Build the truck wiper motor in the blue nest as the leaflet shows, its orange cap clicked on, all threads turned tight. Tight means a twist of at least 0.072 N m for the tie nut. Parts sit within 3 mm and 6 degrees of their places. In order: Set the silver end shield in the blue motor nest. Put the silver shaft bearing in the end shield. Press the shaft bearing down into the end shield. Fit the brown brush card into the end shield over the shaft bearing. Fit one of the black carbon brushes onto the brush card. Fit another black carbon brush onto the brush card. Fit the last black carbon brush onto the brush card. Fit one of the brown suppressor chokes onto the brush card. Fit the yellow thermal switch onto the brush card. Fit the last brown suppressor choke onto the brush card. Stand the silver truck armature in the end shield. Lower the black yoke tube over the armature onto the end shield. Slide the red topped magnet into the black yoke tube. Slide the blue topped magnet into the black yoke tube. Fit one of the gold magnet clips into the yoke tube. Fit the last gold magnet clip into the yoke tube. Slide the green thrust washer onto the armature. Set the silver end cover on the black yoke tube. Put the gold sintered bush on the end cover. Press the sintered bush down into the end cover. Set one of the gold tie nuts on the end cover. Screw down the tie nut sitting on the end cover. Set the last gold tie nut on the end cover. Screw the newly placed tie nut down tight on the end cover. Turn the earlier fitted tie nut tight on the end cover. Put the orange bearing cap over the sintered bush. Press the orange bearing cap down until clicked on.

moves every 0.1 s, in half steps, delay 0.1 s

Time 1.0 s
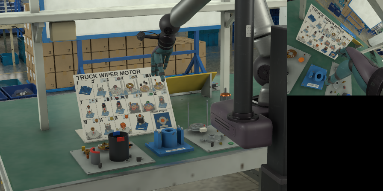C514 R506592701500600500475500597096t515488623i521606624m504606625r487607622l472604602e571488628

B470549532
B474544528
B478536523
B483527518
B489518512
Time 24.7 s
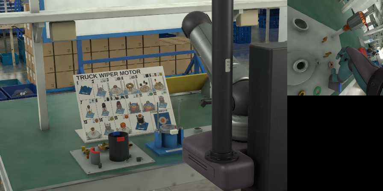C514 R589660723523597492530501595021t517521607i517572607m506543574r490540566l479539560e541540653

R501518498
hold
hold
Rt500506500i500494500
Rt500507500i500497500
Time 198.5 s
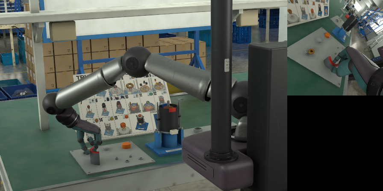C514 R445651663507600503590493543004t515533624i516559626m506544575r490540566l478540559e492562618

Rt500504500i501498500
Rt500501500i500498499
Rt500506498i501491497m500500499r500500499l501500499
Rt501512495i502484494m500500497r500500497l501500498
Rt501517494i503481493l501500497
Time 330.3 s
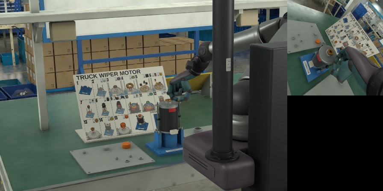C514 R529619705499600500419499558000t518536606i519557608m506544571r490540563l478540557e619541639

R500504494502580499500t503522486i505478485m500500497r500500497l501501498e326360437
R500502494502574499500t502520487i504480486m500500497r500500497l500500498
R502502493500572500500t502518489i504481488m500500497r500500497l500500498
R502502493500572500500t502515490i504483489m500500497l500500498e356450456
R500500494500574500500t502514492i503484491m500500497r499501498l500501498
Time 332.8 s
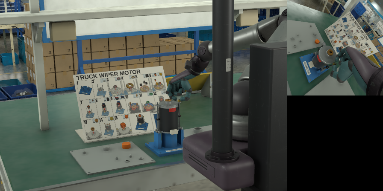C514 R529619705499600501412499548006t518532606i518562608m506543574r490540566l478539559e618538638

R497500497501454502500
R497500497500482500500
hold
hold
hold
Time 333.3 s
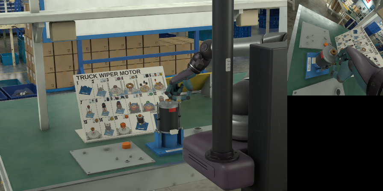C514 R529619705498600500402498521006t518532606i518562608m506543574r490540566l479539560e624556645

hold
R501500498t500503500i500497500
R501502498t500504500i500495500
hold
R499502498500506500500t500503500i500497500
R499500498500536500500t500498500i500499500
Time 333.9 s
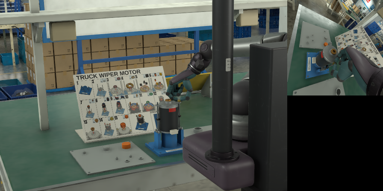C514 R529619705498600500402498521000t518535606i518558608m506543574r490540566l479539560e624556645

R501500498502570499500t501508495i502490494m500500499r500500499l500500499e471394454
R501502496501590498500t503519488i505481487m500500497r500500497l500500497
R500502494500592500500t503522485i505479484
R500502494500586500500t503523485i505477484m500500497r500500497l500500497
R500504494500580500500t504524484i506477483m500500497r500500497
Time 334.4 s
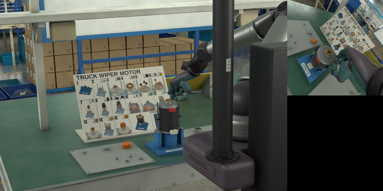C514 R530619705499600501428499569000t518536605i518557607m507543571r490540563l479539557e614533636

R500502494502576499500m500500497l501501498e319390441
R500502494502574499500t503522485i505477484m500500497r500500497l501501498
R500502494500572500500t503521486i505478485m500500497l500501498e363454460
R500500494500574500500t503520488i505479486m500500497r500501497l500500498
R500500494502582499500t503518488i504480486m500500497l500500498
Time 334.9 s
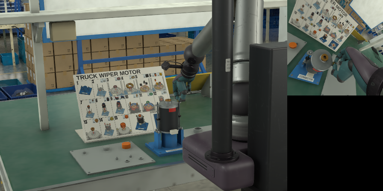C514 R530619705499600501478499598000t517536606i518558608m507543566r491540559l479541553e578510623

R500500494501594498500t503517490i504482488r499501498l500501498
R498500494501602498500t502515491i503483489m500501498r499501499
R498500494499600498500t502512493i503486492m500501499
R498500494499572498500t501505497i501494497
R499500496499532498500t500499500i500501500m500499501r501499501l500499501
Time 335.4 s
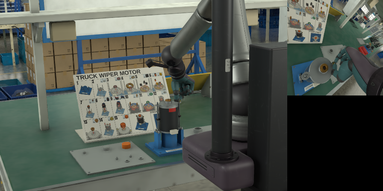C514 R530619704501600502548498588000t518536606i518557608m507544563r490542557l478542551e562510624

R499498498500474500500t500497500i500503500
R500496500500422500500t500495500i500504499e543484474
R502496499500398500500t500497500i500503500
R504496499500398500500m500500504r500500502l500500502
R502498499500404500500m500500506r499500504l500500503
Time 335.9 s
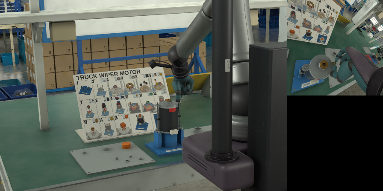C514 R530619704500600502514498599005t518532606i518562608m507543564r491540558l478541552e565509622

R500498500500414500500t500500501m500500506r499499504l500499502
R501500502500420500500m500500505r499500505l501498503e625532533
R502500501501424502500m500500504r500500504l501498503
R502498501501420502500
R501494502501414502500r500500502l500500502
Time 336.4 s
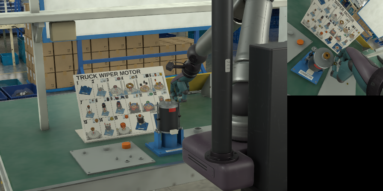C514 R529620704501600501451499587005t518532607i518562608m507543573r490540565l479538557e587513626

R501494502501408504500
R501494502501402504500e650696574
R501498502501398502500t500503500i500496500l500501501
R500500500501422502500t500505500i500494500
R499502498501456502500
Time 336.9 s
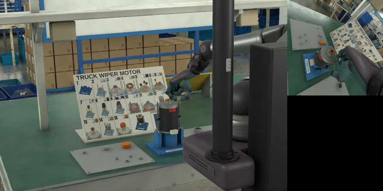C514 R529619705499600501406498533003t518534607i518560608m507543574r490540566l478539559e622548641

R499502496t500501500
R499502496500500500500t500501498i501496497r500500499
R499504496499530498500m500500499l501500499
R501504496499564498500t500503498i501495497m500501498r500501498l501500498
R503502495499588498500i501496499e441354443
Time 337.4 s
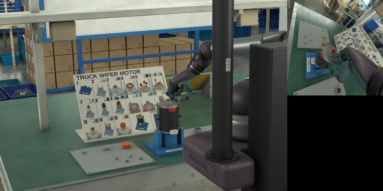C514 R529619705498600501405498531000t517535606i519557607m507543573r490540565l479539559e624555644

R503502495500594500500
R503502495500588500500t502504499i501495499m500500499r500500499l500500499
R503502495502580501500r500500498
R503502495502574499500t502505498i500494498m500500498l500500499
R502502493502572499500t502506498e325414443
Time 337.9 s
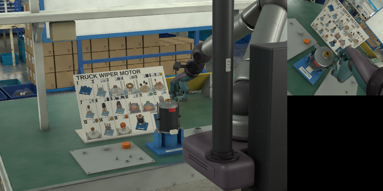C514 R529620705499600501444499583000t517535605i519556607m507544571r490541563l479539557e601521631

R502500493500572500500t502507497i501493497r500500499l500500499
R504500493502574499500m500500499
R503500495502580499500t502508497i501492497r500501499l500501499e404484480
R502500493502592499500t502508496i501491496m500500499r500501499
R502500493502600499500t502509496m500500499r500501499l500500499
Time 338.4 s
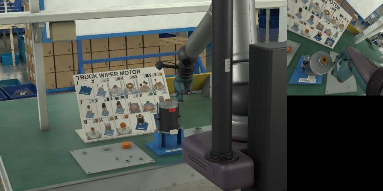C514 R530619705500600501499499600000t517536606i519557608m507544569r490541561l478540556e570508621

R502500493502604499500m500500499r500500499
R500500494501582498500t501504498i501495498
R500498494499548498500t499500500i500500499m500500501r500500501
R501498496499492498500t500497500i500502500m500500501r500500501l500500501
R502496499500436500500t500495501i500504500e537486478
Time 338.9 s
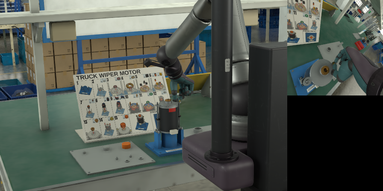C514 R530619704501600502555498584000t517536606i518557608m507544569r490541561l478540555e559511625

R504494499500404500500t500496500
R502494499500396500500t500499500
R502498499500400500500i499501500m500500502r500500502l501500501
R501500502501410502500m500500504l500500502
R501500502501418502500i500501500r500500502l500500502e615524529
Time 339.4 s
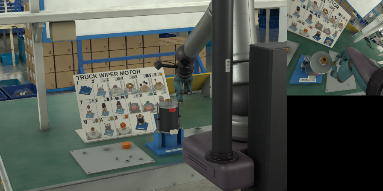C514 R530619704501600501488499599005t517532606i518561608m507544570r490541562l479540556e569508621

R501498502501424502500m499500502r500500502l500500502
R501496502501422502500m499500502
R501494502501416504500e701626564
R501494502501410504500r500499501
R503492503501404504500l501499501
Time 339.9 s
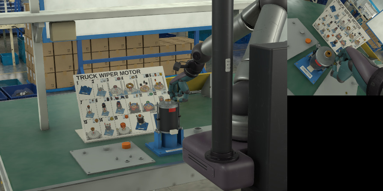C514 R529620704500600501432500574006t517532606i518562608m506544574r490541565l478540559e601521631

R501496502501398502500r500499501e610694572
R500498500501416502500
R499500498501448502500
hold
R499500496500492500500
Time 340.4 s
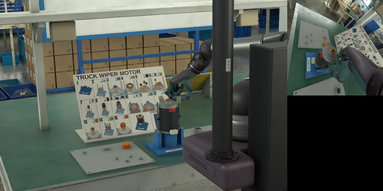C514 R529619705498600501403498523006t517532606i518562608m506544574r490540566l479539560e624555644

hold
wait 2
Rt500501500i500499500
Rt500505500i500495500
R499500498
R499502498i500495500
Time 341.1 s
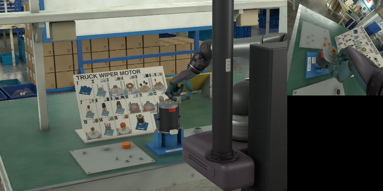C514 R529619705498600500402498521003t517534606i518561608m506544574r490540566l479539560e624557645

R499502498500506500500t500497500i500499499
R501502498500536500500t501500498i501496497m500500499r500500499l500500499
R501502498500570500500t501502498i501496498m500500498r500500498
R503500495502590499500t500503499l500501498
R502502493502594499500t500503499i500496499m500500498e385326436
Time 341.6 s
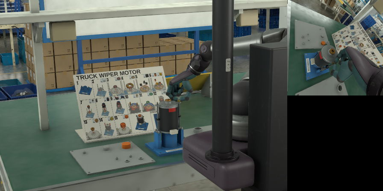C514 R529620705498600500408498539000t518535605i519557607m506544573r490540565l479539559e622548642

R502502493500588500500t500504499r500501499
R502502493500578500500i501495498r500501498l500500499
R502502493500572500500t501505498i501494498m500500499
R502500493502572499500l500500499e328420447
R502500493502572499500t501506497i501493497m500500499
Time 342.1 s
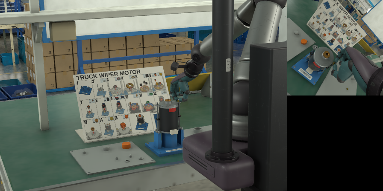C514 R529620705499600501451499587000t517535605i519557607m506544571r490541563l479540557e592515628

R502500493502574499500i501492497m500500499
R500498494502582499500t502507497m500500499r499500499l500500499
R500498494502594499500i502491496m500500499
R500500494501602498500t501508497i502490495m500500499
R498500494499602498500
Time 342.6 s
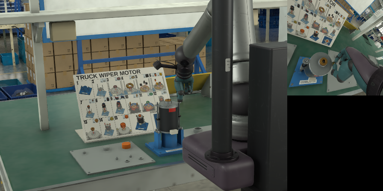C514 R530619704500600502510498599000t518536605i519557608m506544569r490541562l478540556e566508621

R498500494499576498500t500503499i500496498e465520532
R499498496499538498500t500499500i500501500m500500501
R499498498500478500500t500497500i500503499
R500496500500426500500t500496501i499504499
R504494499500400500500t500497500i499503500
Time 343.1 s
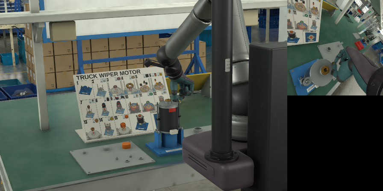C514 R529619704501600502551498586001t518535605i519558608m506544570r490541561l478540556e560511625

R504494499500398500500t500499500i500502501m500500502r500500502l500500502
R502498499500404500500
R501500502500412500500t500499501i500501500m500500502r500500502e591512515
R501500502501420502500m500500502r500500502l501500502
R502498501501424502500m500500502r500500502
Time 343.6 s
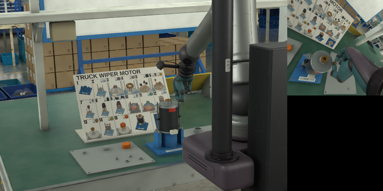C514 R529619704501600501480499598005t518533606i518562608m506544572r490541563l478540557e573509622

R502498501501420502500m500500502
R501496502501414502500r500500501l500499501e705636569
R501494504501408504500
R501492504501402504500
R500496500501398504500t500503500i500498500
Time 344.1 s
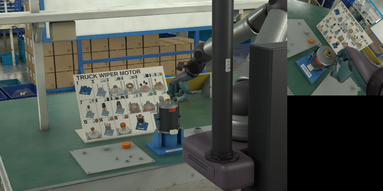C514 R529619705500600501425500567006t518532607i518562608m506544574r490541566l478539560e611530635

R499500498501418502500t500505500i500495500
hold
R499502496500482500500i501496500
R499502496500498500500t500498499i500498499
R499502498500526500500t501510493i502488493m500500498r500500499l501501498
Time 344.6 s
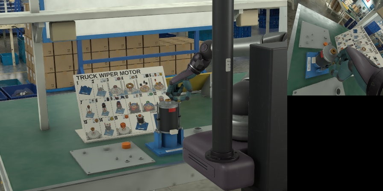C514 R529619705498600501402498521000t518536607i518558608m506544574r490541566l478539560e624556645

R501502498500562500500t503520486i504480485m500500497r500500497e479412462
R503500495500586500500t504526482i506476481m500500497l501501497
R500502494500592500500t503524483i506477481m500500497r500500497
R500502494500590500500t503524484i506476482m500500497r500500497l501500498
R500504494500582500500t502522486i505477484m500500497l500500498
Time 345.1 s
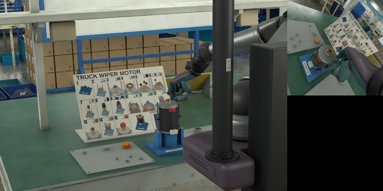C514 R530620705499600501421498561000t518537605i518557608m506544570r490541563l479540557e616535637

R500504494502578499500t502520487i505479485m500500497r500500497l500500498e316380440
R500502494502574499500t502518488i505480486m500500497l500500498
R500502494500572500500t502517490i504482488m500500497r500501497l500501498e354446456
R498502494500572500500t502516491i504482489m500500497l500501498
R499502496500580500500t502515491i504483489m500501498r500501498l500501498
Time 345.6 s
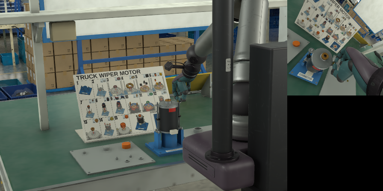C514 R530619705499600501469498595000t518537605i518557608m506544565r490541559l478540553e580510624

R499500496501592498500t501515491m500501498r500501498
R498500494501600498500t501514492i503484490l500501499
R498500494501604498500t501513493i503485491
R498500494500582500500t500506497i501492496
R497500497500548500500t500500499i499500500m500500501r500500501l500499500
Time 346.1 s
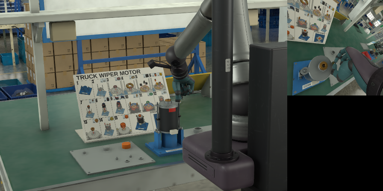C514 R530619704501600502538498593000t518537606i519557608m506545563r490542556l478542551e562510624

R499498498500492500500t500497500i499502500
R500496500499436498500t501496501i500504499e536486478
R502496499499402498500t501496500i500503499
R504496499500396500500t500498500i500503500m500499502r500499502l501500501
R502498499501400502500m500499505r500500503l501498503
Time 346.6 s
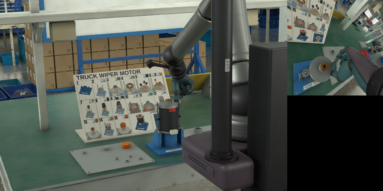C514 R530619704501600501527498596005t519533606i518560607m506545563r490542557l478541551e564509623

R500498500501410502500t499500501m500500506r500499503l501499505
R501500502501418502500m500500506l500499503e615524529
R501500502501424502500m500500505r500498504l500500502
R502498501501422502500m500500504l500500502
R501494502501416502500r500499503e701628564
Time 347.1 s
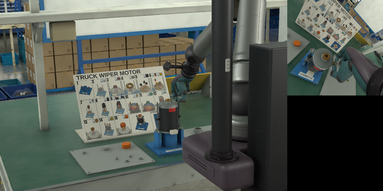C514 R529620704500600501459499591006t518532606i518562608m506544572r490540561l478539556e584512625

R501494502501410502500r500500502l501500502
R503492503501404504500
R501496502501398504500r500501501l500500502
R500498500501416504500t500499500r500501501
R499500498501448502500l500500501e522588536
